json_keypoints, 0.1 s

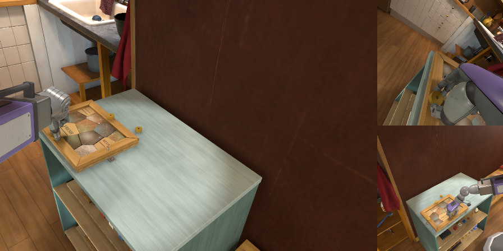R 327 540 50, 0 -1 -100, 5 100 -1, 21, tips 14 29 122, 23 65 123, 6 63 122, -8 28 68, -16 30 59. Base. Camera 274 -362 719, 46 67 -58, 86 -50 10
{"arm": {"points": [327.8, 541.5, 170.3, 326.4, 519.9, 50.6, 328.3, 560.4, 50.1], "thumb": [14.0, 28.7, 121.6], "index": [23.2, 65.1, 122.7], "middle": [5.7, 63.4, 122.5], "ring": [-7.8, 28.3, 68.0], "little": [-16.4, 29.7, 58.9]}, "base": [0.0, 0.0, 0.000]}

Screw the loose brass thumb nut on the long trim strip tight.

{"arm": {"points": [326.3, 541.7, 171.4, 320.7, 529.8, 51.5, 332.5, 552.6, 51.4], "thumb": [17.8, 40.5, 118.6], "index": [22.7, 61.1, 121.9], "middle": [6.3, 60.1, 121.3], "ring": [-7.8, 27.6, 65.0], "little": [-16.0, 30.6, 58.5]}, "base": [0.1, 0.1, 0.000]}
